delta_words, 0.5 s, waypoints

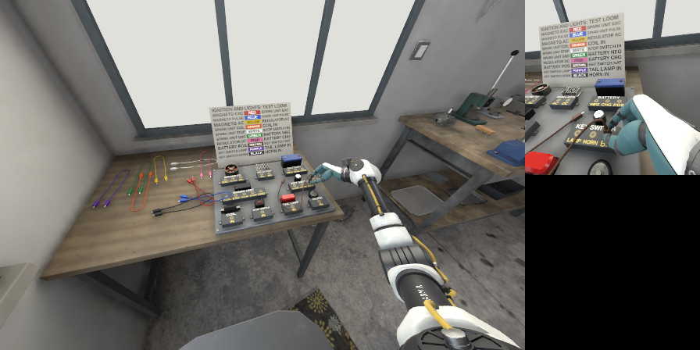R 234 536 571, -70 72 -1, -9 -7 99, 0, tips 16 36 125, 18 57 126, 6 45 62, -10 43 56, -22 42 50. Base. Camera 594, 2 67 74, 100 -2 0

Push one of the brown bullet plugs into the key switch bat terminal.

R right 1 down 4 away 1 open 10t499493500i498508499m500499506r500499504l500499503 B500500500
